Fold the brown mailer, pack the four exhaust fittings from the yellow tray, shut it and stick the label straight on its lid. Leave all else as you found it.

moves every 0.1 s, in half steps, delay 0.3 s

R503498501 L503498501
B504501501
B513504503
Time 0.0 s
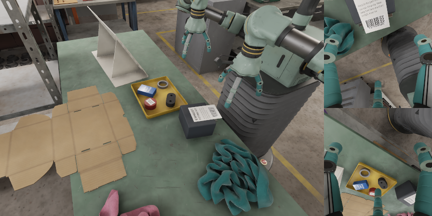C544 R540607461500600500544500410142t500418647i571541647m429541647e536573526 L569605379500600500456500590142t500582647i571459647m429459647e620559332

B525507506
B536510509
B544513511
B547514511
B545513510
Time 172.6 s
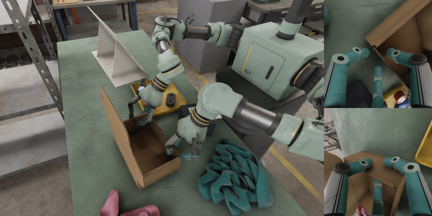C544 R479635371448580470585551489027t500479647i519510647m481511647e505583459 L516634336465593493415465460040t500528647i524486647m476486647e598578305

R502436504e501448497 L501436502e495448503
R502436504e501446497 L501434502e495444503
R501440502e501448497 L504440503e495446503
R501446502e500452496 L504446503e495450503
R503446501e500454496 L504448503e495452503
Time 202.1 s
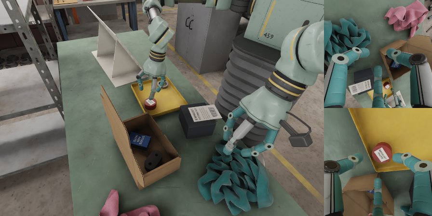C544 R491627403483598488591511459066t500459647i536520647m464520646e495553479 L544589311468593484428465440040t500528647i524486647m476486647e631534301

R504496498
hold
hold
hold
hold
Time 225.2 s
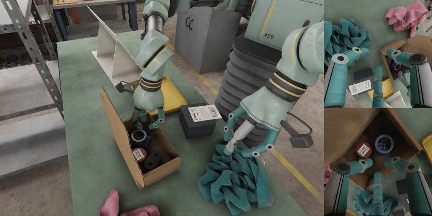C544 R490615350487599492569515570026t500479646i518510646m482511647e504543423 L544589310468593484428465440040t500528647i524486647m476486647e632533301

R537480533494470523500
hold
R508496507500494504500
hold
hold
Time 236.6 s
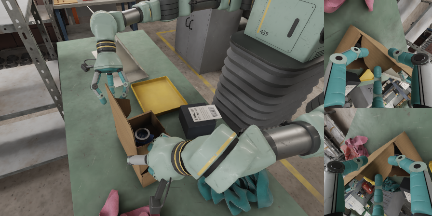C544 R462603363511576436568541561044t500469646i526516646m476516646e508557449 L492603310450576541414457474043t500531646i526485646m476485646e588558312

R522506485509542478500 L498506528514458479500
R519504488508544480500m496499501 L498504523511456481500
R515502490508546485500 L498502519508454485500
R512500492508548489500 L497500517505452488500m497501500
R509498491507550492500m499498500 L497498513505450491500m498501500
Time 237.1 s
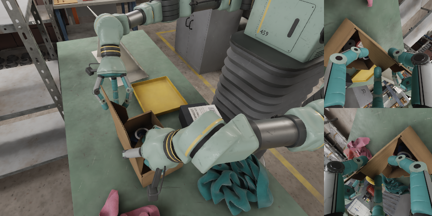C544 R466604358507578438582532548048t500469646i526516646m471517647e508558449 L489604316450578538417468455046t500531646i526485646m472484647e588559312

R506498490505550493500 L495498513503450492500
R505498488505550493500m500498500 L494498510503450492500m499501500
R504498489504546494500t500501501 L491498509504454494500
R503498492503534496500m500499500 L495498507503466496500m500502499
Rm500499500
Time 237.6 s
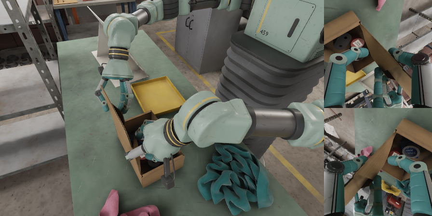C544 R467605356494581441595524522048t500468646i526516646m471516647e507556451 L488605318447581525432476431047t500531646i526485646m471484647e591559310

Rm500499500 Lt500499501m500502500
Lm500502500
Rt500501499m501499499 Lm501502500
hold
L501498502t500499499
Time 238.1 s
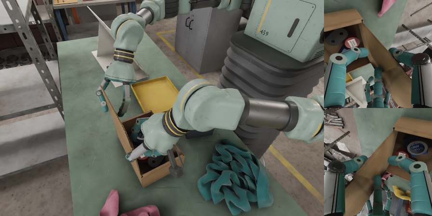C544 R466605354484582445598521502047t500469647i526516646m472516647e507554450 L487605318445582514448479417047t500532647i526485646m472484647e591558310

Rt500501499m501498500 Lm501502500
Lt500499499m501502500
hold
Rt500501500
Lm501502499
R502498504
Rm500499500
hold
Lm500501500
hold
Lm500501501
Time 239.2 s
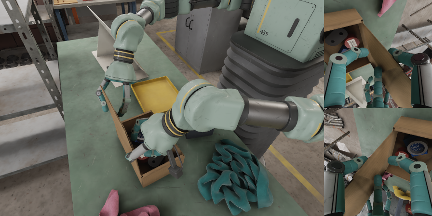C544 R466605354484582445598521502046t500469646i526516646m473515647e507554450 L487605318445582514448479417044t500531647i526485646m474485647e591558310

hold
Rt500500501 Lm500500501
Lm499500500
R501496506498490501500 L506496499498510501500
R497496513496472504500 L510496493497528504500
R494494519495456507500 L513494487497546508500
R494494523494446510500t500501499 L514494484496556511500
R494492523494442510500t500500499 L514492484495560513500m499501500
R494492523492442511500 L517492485494560514500
R491490527492442515500 L519490479490558516500
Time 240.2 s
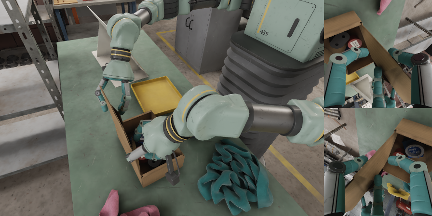C544 R466605356491581442596523517046t500469647i526516646m473516647e507556451 L488605317446581522436477427045t500531647i526485646m473484647e591558310

R487488533490444521500 L523488471486556521500
R478484542489446528500 L525482461479552526500
R472476552489450532500 L529474450475548530500
R466466557489454537500 L531464445469542533500
R463456561489456541500m500501500 L533454441465540533500m501500500
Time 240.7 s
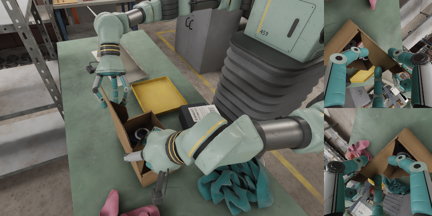C544 R463603361508577437576536554046t500469646i526516646m473515647e508557450 L491603311450577540415463464045t500531647i526485646m473485647e589558312

R476452554495476529500t500504500i496497500m505498500 L549454447461542530500t500499500i499500500m502500500
R496452542501510506500 L580462458459548525500t500493498i492505497m510504497
R518456531507542483500t500504500 L602474472456554520500t500497500i498501500m503501500
R529458523510562471500i499499500m501500500 L605480482453560519500t500491497i489506496m512507495
R535458521510570466500t500505498i493496497m507496497 L580480490452564520500t500500501i501499502m499500501
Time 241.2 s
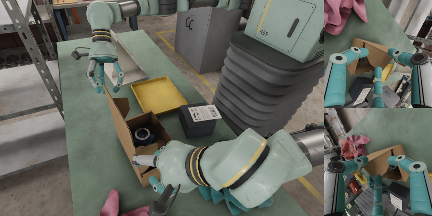C544 R456597371507575435551553567042t500471646i525515647m475514647e506554455 L497596300445575538419442497044t500530646i526485646m474485647e594556307

R534460519511572463500t500502500i498499500m502499500 L545482496451566522500t500496499i495503499m506504498
R530460516511572463500t500505499i494497498m507496498 L510484502450566525500t500503502i504498503m495497503
R529458514514572464500t500510496i487493494m513492494 L487484506449566528500
R530446503517570471500t500501500i499499500m501499500 L473484509449568528500
R534428483524562481500t500496502i505503503m494503503 L469482509449568528500i502499500
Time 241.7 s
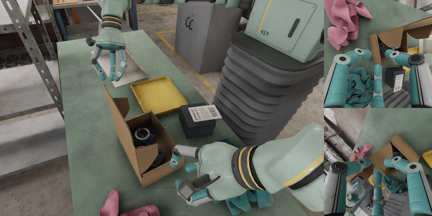C544 R461588375496580440584535540030t500476646i520511645m481511646e504549469 L513592296449579534438439550028t500523645i519489645m482490645e611553297

R534414456530544501500 L465480511450566529500
R529412428534512523500i505503502 L463480511450566529500
R522428404537484542500 L462480514451566531500
R519452386537466553500m499501500 L460478518450566529500
R518478375535460556500 L459478520450566529500
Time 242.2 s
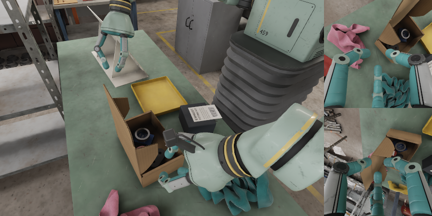C544 R467575371482589458597522505031t500476647i520512647m480511647e507531460 L507589298448580530488459590036t500526647i522487647m477487647e605550300

R520500369533460557500 L459476525450566529500
R518510388525468550500 L467480523457558526500
R514510428516480532500 L478486518472538516500
L492490511
hold
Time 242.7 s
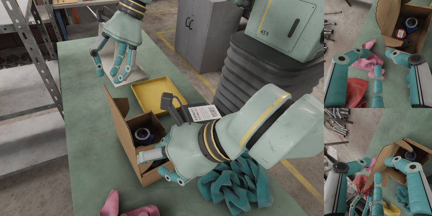C544 R469570346457586473578550537032t500476647i521512647m479512647e521525429 L498586301445579527537494593036t500526647i523487647m477487647e599547304

L502494508498500501500
hold
L504498503
hold
hold
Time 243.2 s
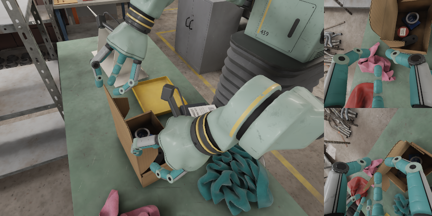C544 R469571342452584474573554541032t500476647i521512647m479512647e524525424 L496585302445579527545501590036t500526647i523487647m477487647e597547305

hold
L501496506
R502498508
R502498508
hold
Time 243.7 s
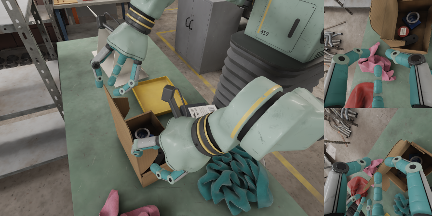C544 R470571342452584474573554541032t500476647i521512647m479512647e524526424 L497585301444579526544501590036t500526647i523487647m477487647e598547304

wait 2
R499504503499498503500
R496514500497498504500t500501500i499500500m501499500
R496530502498498501500t500504499i495497498m506497498
R500542504501498497500t500503500i498499500m503498500
R504550507504500494500t500505499i495497498m506497498
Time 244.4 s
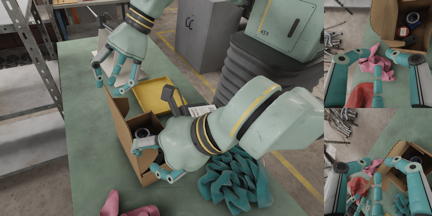C544 R469571342452584473573555541032t500476647i521512647m479512647e523526425 L496585302444579526544501590036t500526647i523487647m477487647e598547305

R506550508504500494500t500501501i500500501m499500501
R505536506
R505518506501500497500m498501501
L503496505
Rt500505499i497498500m504498500
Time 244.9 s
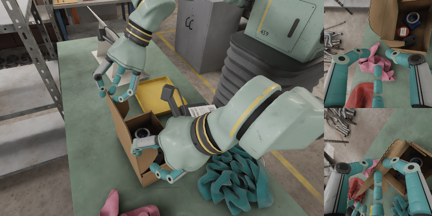C544 R469581342454585474574552542023t500480646i517510646m483509646e522531424 L496585302444579526544501590036t500526647i523487647m477487647e597547305

Rt500506499i496497500
Rt500506500i496497500m505497500
Rt500505500i496497500m505497500
Rt500499500i495497500m505497500
Ri495497499m505496499
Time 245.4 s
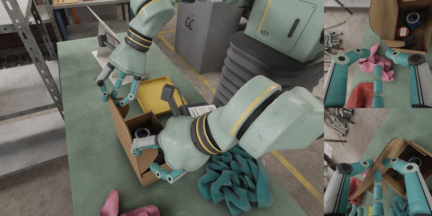C544 R469582342455586474574552542020t500483646i516509647m484509647e522532424 L496585302444579526544501590036t500526647i523487647m477487647e598547305

R502498504i494496499m506496499
Ri495497499m506496499
Ri495497500
Rm505496499
Ri495497499
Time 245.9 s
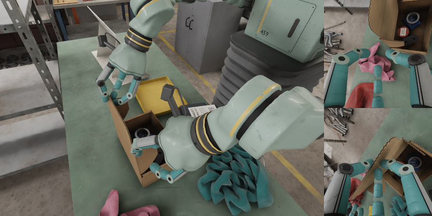C544 R469582342455586474574552542011t500482647i510506647m491506647e522532424 L496585302444579526544501590036t500526647i523487647m477487647e597547305

Rt500508497i493495495m508494495
Rt500514493i486491489m515490489
Rt500519491i480488485m521487484
Ri481489486
hold
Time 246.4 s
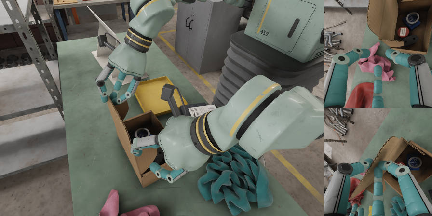C544 R469582342455586474575551542006t500483647i506504647m494505647e522532424 L496585302444579526544501590036t500526647i523487647m477487647e597547305

Rt500515492
hold
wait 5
R512500512496498506500
R522504518492496515500
R529510523487496522500
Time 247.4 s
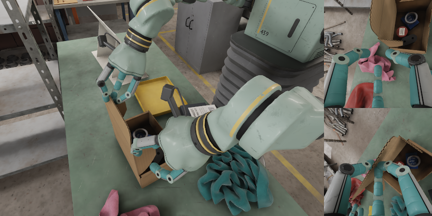C544 R469582342456586475575551543003t500485646i505504646m495504646e522532424 L496585302444579526544501590036t500526647i523487647m477487647e597547305

R532516524483498529500
R531524522482500531500
R529530522481500529500
R521528514486500521500
hold
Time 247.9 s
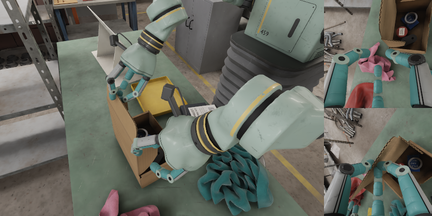C544 R474583345446578468567563540002t500485646i505503645m495503646e517530432 L496584302444579526544501590036t500526647i523487647m477487647e597547305

R503518505m519490486
hold
R499516503502500499500
Ri482492488
hold
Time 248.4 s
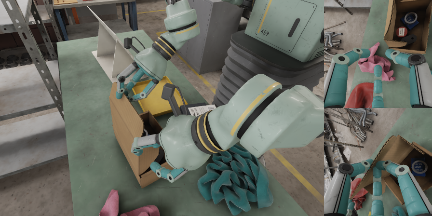C544 R477585347437568462558574534002t500483647i505501645m495501645e514530438 L496585302444579526544501590036t500526647i523487647m477487647e597547305

hold
R506520508499500503500
R512530512496500506500
R517540516493500512500
R514548515492500515500
R507552510492500515500
R500552504493500512500
